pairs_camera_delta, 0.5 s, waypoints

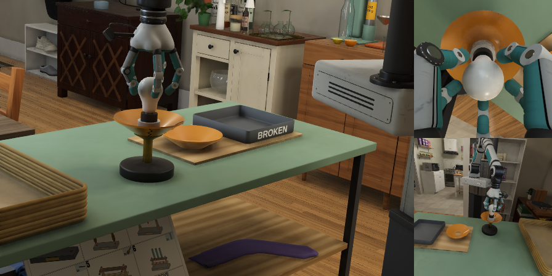R -130 -116 1588, -6 96 28, 80 -12 58, 67, tips 0 -42 147, 40 -13 146, 25 33 146, -24 34 147, -39 -13 147. Camera 554, 7 -96 -28

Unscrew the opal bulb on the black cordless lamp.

position x=+0 y=-1 z=-1 rotation rx=+0.0 ry=+0.0 rz=+0.1 grip=-9 thumb thumb_x=+0 thumb_y=+5 thumb_z=+0 index index_x=-4 index_y=+1 index_z=+0 middle middle_x=-3 middle_y=-3 middle_z=+0 ring ring_x=+3 ring_y=-5 ring_z=+0 little little_x=+5 little_y=+2 little_z=+0
